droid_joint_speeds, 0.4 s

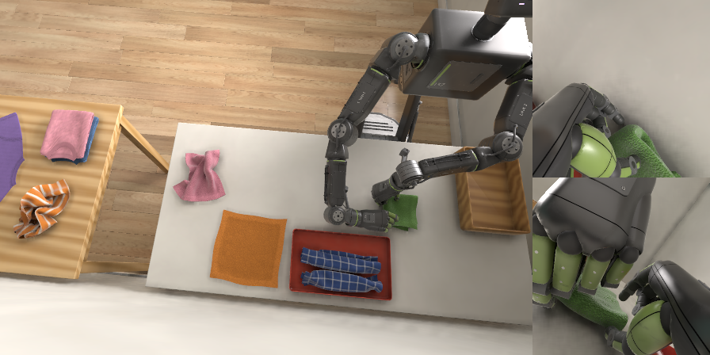R joints 55 29 -53 38 140 -85 -103, 551 -149 28, 0 70 -71, 1 71 70, 21, tips 15 24 123, 15 77 125, 7 43 71, -10 41 63, -22 39 57. L joints 79 -16 -91 57 70 -78 -23, 470 -148 29, 25 53 -81, 0 84 54, 27, tips 15 -17 124, 15 -75 125, 6 -43 73, -10 -41 63, -21 -39 58. Torso joints 370. Base. Camera 765 -585 1125, -29 -3 -96, -10 99 0

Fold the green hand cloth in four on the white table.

[0.03, 0.11, -0.04, 0.22, -0.08, 0.10, 0.15, 0.64, 0.000, -0.010, 0.001, -0.001, -0.005, 0.003, 0.000, 0.004, 0.004, 0.000, 0.000, 0.003, 0.000, 0.000, 0.002, 0.01, 0.05, 0.07, 0.08, 0.01, 0.04, 0.02, 0.74, 0.000, -0.004, 0.000, 0.001, 0.002, 0.000, 0.001, 0.001, 0.003, 0.000, 0.000, 0.006, 0.000, 0.000, 0.000, 0.000, 0.000, 0.000, 0.000]
